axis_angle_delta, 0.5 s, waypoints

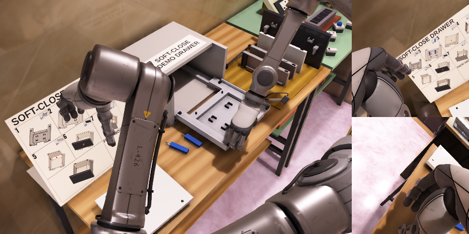R 426 -57 66, 4 0 -100, -9 100 0, 30, tips 15 28 134, 25 74 135, 7 74 135, -10 43 72. L 544 398 427, 0 0 -100, -100 0 0, 104, tips 9 10 133, 25 -112 135, 7 -113 135, -11 -113 131. Base. Camera 66 667 976, 47 -52 -71, -74 -67 0

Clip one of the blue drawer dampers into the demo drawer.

right position: -0.1 0.0 -3.7; rotation: 0.03 -0.17 -0.99 3.8; gripper: 3.0; thumb: 0.0 0.0 0.0; index: 0.0 0.0 0.0; middle: 0.0 0.0 0.1; ring: 0.0 0.0 0.0
left position: 0.1 0.0 0.0
base: 0.0 0.0 0.0
